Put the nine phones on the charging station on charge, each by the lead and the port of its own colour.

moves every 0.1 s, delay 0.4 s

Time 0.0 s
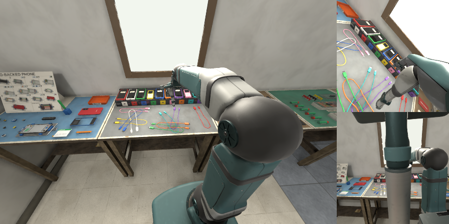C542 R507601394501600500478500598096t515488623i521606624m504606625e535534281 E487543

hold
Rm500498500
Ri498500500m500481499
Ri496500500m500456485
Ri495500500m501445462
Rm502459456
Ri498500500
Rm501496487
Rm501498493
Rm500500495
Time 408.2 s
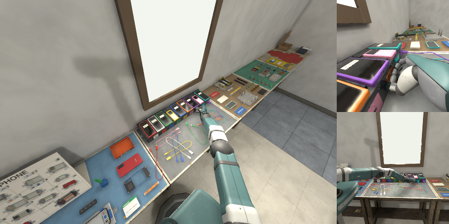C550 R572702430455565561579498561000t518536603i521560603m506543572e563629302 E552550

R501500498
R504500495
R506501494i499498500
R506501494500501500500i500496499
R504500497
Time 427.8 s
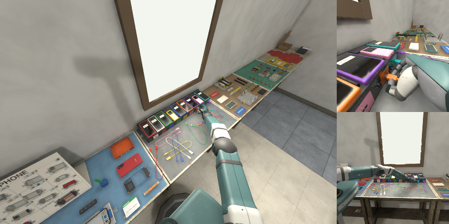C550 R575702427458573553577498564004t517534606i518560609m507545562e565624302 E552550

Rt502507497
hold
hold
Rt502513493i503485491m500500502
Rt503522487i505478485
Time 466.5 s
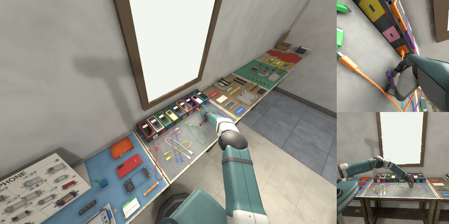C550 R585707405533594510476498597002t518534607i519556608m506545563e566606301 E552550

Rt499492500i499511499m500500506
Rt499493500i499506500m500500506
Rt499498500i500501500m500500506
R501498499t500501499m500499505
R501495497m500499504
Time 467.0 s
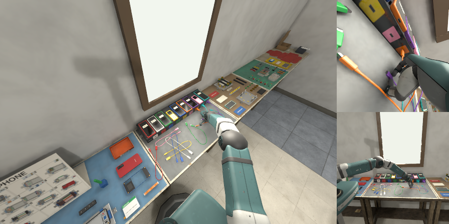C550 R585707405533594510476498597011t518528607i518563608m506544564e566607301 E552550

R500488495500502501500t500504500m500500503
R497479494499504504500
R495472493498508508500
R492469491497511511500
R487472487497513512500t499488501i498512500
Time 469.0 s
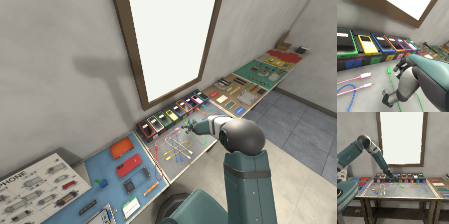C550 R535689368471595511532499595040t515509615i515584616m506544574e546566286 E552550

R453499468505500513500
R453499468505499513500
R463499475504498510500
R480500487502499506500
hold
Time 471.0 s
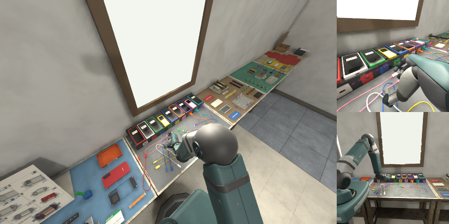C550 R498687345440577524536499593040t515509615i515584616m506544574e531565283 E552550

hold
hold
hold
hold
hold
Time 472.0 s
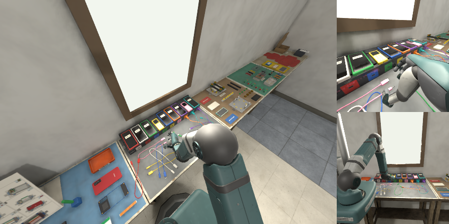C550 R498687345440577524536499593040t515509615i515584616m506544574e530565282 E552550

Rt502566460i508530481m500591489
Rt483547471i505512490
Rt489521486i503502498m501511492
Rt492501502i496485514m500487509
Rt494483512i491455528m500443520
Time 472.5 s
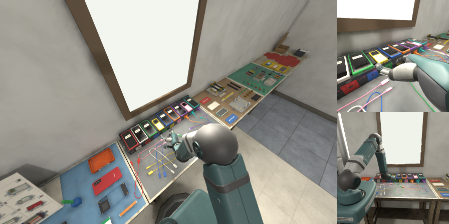C550 R498687345440577524536499593045t577569595i522636604m503622624e530565282 E552550

Rt483469514i491423526m501407494
Rt472458506i496424512m502415461
Rt468459495i500453500m502452455
Rt478474494i501483497m501487473
Rt487486495i500497499m501497492
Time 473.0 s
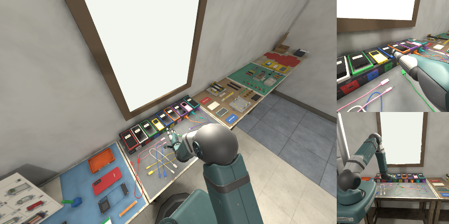C550 R498687345440577524536499593007t557591584i519614620m504612625e530565282 E552550

Rt495495498i500497499m500499494
R499504501t497497498i500495499m500500495
R496516504t499498499
R493527507500499500500i500496499
R492532508i500498499m500500499
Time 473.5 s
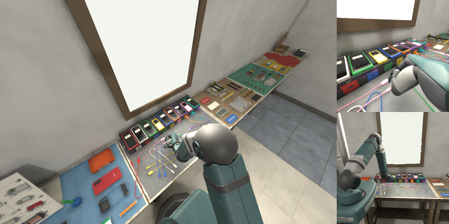C550 R498687345440577524536499593000t523547582i517553626m506543579e530565282 E552550

R493529507501499500500i500499500
R496520504501499500500
R500512500
R504507495
R506504491500501500500
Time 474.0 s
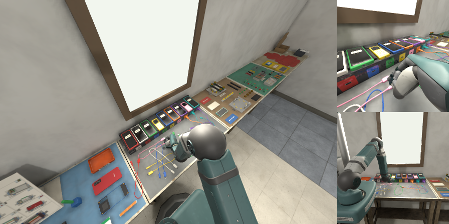C550 R495698348440577523535499594000t521544580i517547624m506544575e526576288 E552550

R508501489
R509500487
R508500486
R507500485
R505500485
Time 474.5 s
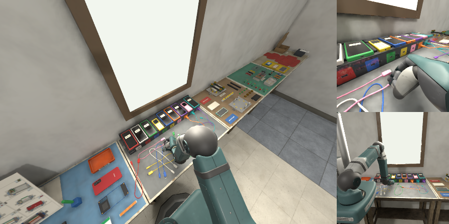C550 R497703345440577524535498594000t521544580i517548624m506544574e526579290 E552550

R505500484
R504500483
R503498486
R501492494
R498487504
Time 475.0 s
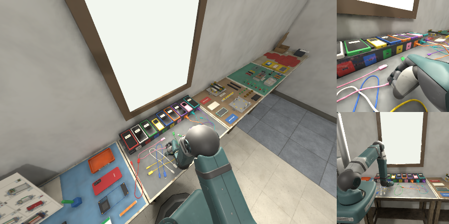C550 R500703339440577524535498594000t521544580i517548624m506544574e527578290 E552550

R492487516
R486491525500499500500
R480495532500498500500
R478498535
R478500535500498500500
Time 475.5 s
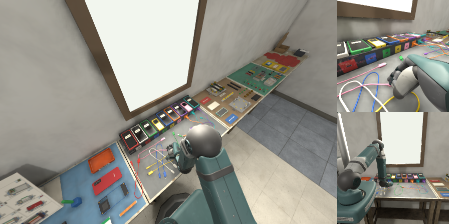C550 R500699337440576524535498594000t521544580i517548624m506544574e527574288 E552550

R481503530
R489507517
R497510506
R502511499
R504509497
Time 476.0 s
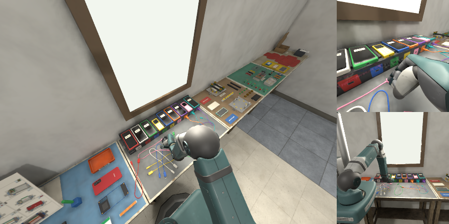C550 R489699354440577522532499595000t521544580i517548624m506544574e524577288 E552550

R506506492
R509502488500501500500
R511501486
R510499487500501500500
R510500487
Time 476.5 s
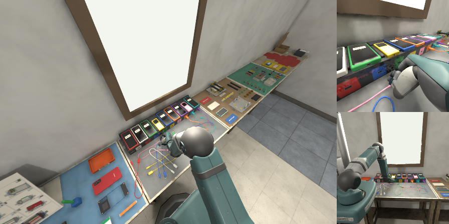C550 R489703355439577522532498595000t521544580i517548624m506544574e524581290 E552550

R510499487500501500500
R510497488
R509493491500501500500
R508485496500501500500
R509477500500502500500
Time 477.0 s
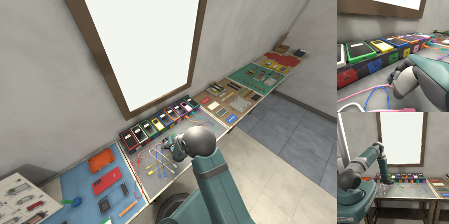C550 R494703347440577523534498594000t521544580i517548624m506544574e525580290 E552550

R514469500500503500500
R520465498500504500500
R525462497500505500500
R523466497500505500500
R514481498
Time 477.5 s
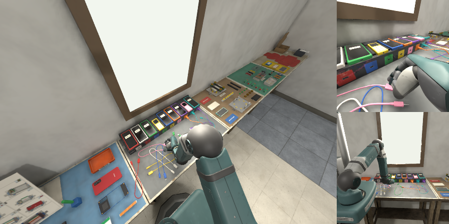C550 R499696345441577525536498593000t521544580i517548624m506544574e529571286 E552550

R504494499
R500500501
hold
Ri500501500
Rt499500511i498512503
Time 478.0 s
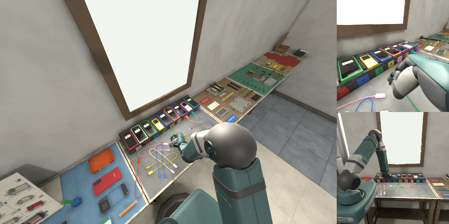C550 R508681344442576528542498591000t521544580i517548624m506544574e535559279 E552550

Rt497488533i497532505
Rt495462543i498547501
Rt495446530i499545496
Rt497458512i501529495
Rt499477499
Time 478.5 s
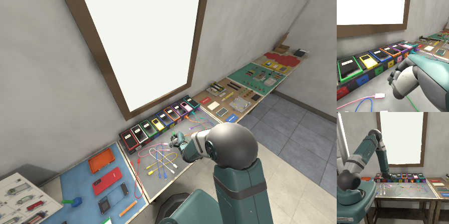C550 R508681344442577528542498591000t521544587i516555626m506544574e535559279 E552550

Rt500491498
hold
R500500500501501502500t500510501i500492502
R498501500504504507500t500512501i500489502
R497502499506506513500t500513500i500487501
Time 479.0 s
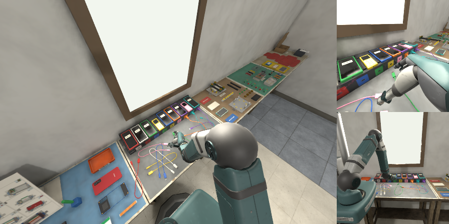C550 R508681344442577528542498591070t515490624i515606624m506544574e535559279 E552550

R496503499506507515500t500509496i500489495
R497502500503507514500t500510490i500490490
R497502500494506510500t500512483i500488483
R497502500486506507500i500489487
R497501500483506505500t501510491i501490492
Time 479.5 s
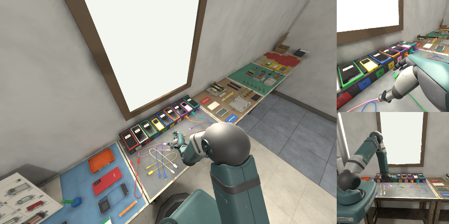C550 R507682344434565538549499587048t516504624i515590625m506544574e534564282 E552550

R497501500482506504500t499504499i500497500m500500499
R498501500482506503500t500499499i500499499m501500500
R498501500482507503500t500502499i501496499m501500500
R498501500482508502500t501513496i502485494m500500498
R497501500482508502500t501504499i500498500m499500500
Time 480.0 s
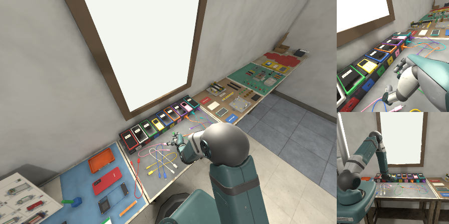C550 R505683344430563532558524578025t516519607i516574608m506544574e534560279 E552550

R497500500483508501500t500499500
R497501500483508501500t500496501i499507502
R498501500483509500500m500500501
R497501500483509499500
R497501500483509499500
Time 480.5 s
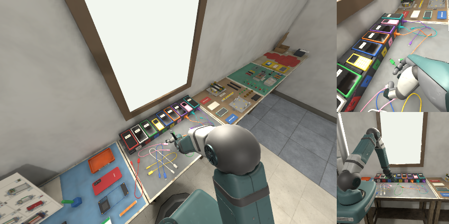C550 R504683344430569521566549558018t517524606i517569607m506544573e534556275 E552550

R497502500483510498500
R497501500484510498500
R497501500484510497500
R497501500484510496500
R497501501484510496500
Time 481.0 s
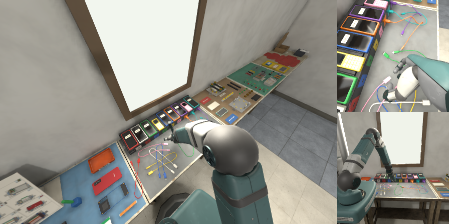C550 R502684344434574511574561528021t517522606i517572607m506544574e532558276 E552550

R497501500485510495500
R497501500485510494500
R496501500485510493500
R496502500485510493500
R497501500486510492500
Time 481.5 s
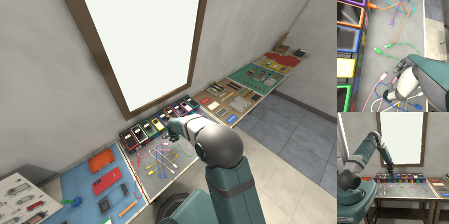C550 R501685343440580501580560496021t517522606i517572607m506544574e530563281 E552550

R498501500486510491500
R497501501486510491500
R497502501487509490500
R497502501487509490500
R497501500487509489500
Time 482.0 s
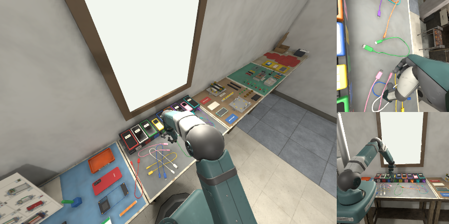C550 R499686343452587488584541464021t517522606i517572607m506544574e525575287 E552550

R497501500487508488500
R497502501488508488500
R497502502489508487500
R497502501492509487500
R498502499500510489500
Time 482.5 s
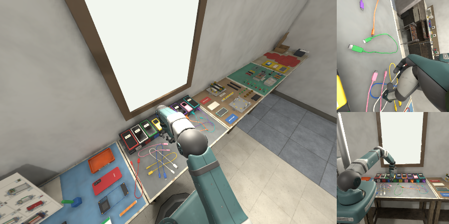C550 R498687343466590474582514444021t517522606i517572607m506544574e521594294 E552550

R498502499508511491500
R497501499511512491500
R497501500510513490500
R497501501509514490500
R497501500508512492500
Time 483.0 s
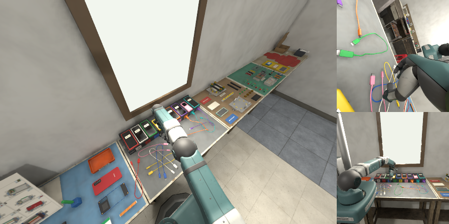C550 R497688343479594475572498431021t517522606i517572607m506544574e518609296 E552550

R498501499505507495500
hold
hold
hold
R503516500t500501500
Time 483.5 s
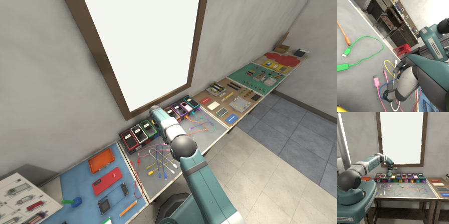C550 R495688344490599492556499417021t517522606i517572607m506544574e516603294 E552550

R504531501500501500500t501507498i501493498m500500499
R504536501t500504500i500496500m501500500
R502530501t501509498i501492497m500500499
R501523500t500499501i500501501m500500501
R500518501t500505498i501493498m500500499
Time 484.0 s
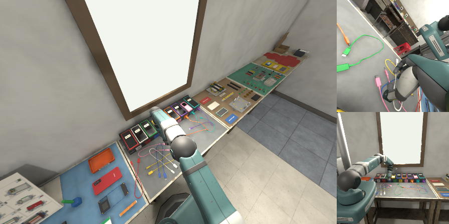C550 R496695344491599492555499417018t517524606i517570607m506544574e516608295 E552550

R499513501t500496501i500503502m500500501
R499509501t500497501i499503501
Ri499506503
Ri499506504
Ri499506505
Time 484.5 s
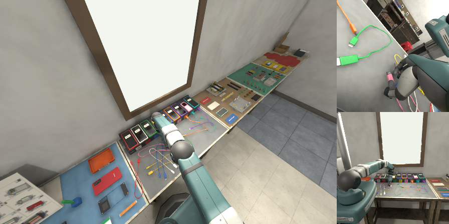C550 R497706345491599492555499416010t517529605i518564605m506543574e516619296 E552550

R501505500i498506506
Ri498507506
R501504500t499497500i497511506
R501500500i497512506
R502499499501500501500t500497500i497512506
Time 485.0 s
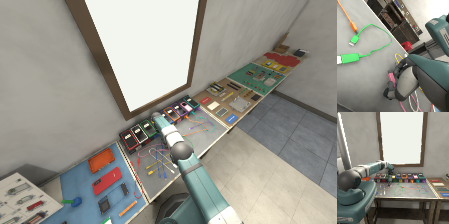C550 R496707345491599492555499416014t517526606i518565604m506543575e516621296 E552550

R503499499i499502501
R503501497i501495498
R502504498i501494497
R500505500
R500503500
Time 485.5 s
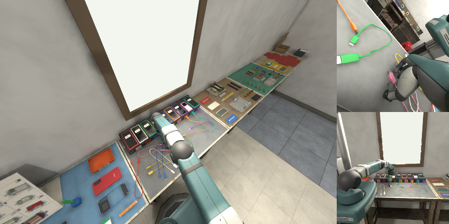C550 R497706344490599493555500417023t517523606i515577611m506543575e517617296 E552550

Ri500499500
Ri500499500
hold
Rt500504500i500495500
hold
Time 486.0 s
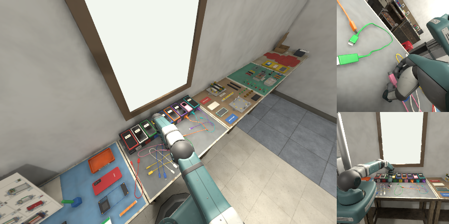C550 R497708344490599493555499416020t517523606i517571607m506543575e517617296 E552550

Rt500504500
Rt500503500i500496501
Ri500496501
Rt500499500i500495500
Rt500496500i501495500
Ri501495500
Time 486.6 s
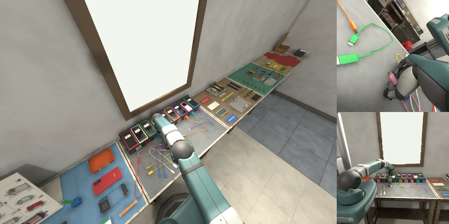C550 R497708344490599493555500416013t517527606i517566608m506543575e517617296 E552550

Ri501495500
Ri500495500
Ri500495500
Ri500496501
R500502500i501496501
